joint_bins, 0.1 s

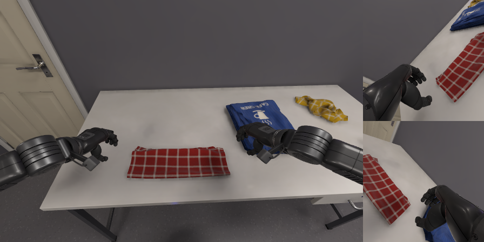R joints 34 73 -48 128 40 -48 42, 423 -249 1004, 20 7 -98, 92 34 21, 42, tips 15 18 124, 21 75 125, 4 76 126, -13 76 122, -28 78 110. L joints 44 71 -59 129 37 -50 47, 425 231 1003, 20 -7 -98, -92 34 -21, 42, tips 15 -18 124, 21 -75 125, 4 -76 125, -13 -76 122, -28 -78 109. Torso joints 390. Base. Head -3 45. Camera 72 -3 1485, 71 -4 -70, -5 -100 0

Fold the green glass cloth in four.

128 128 128 128 128 128 128 114 128 128 128 128 128 128 128 128 128 128 128 128 128 128 128 128 128 128 128 128 128 128 112 128 128 128 128 128 128 128 128 128 128 128 128 128 128 128 128 128 124 128 128 128
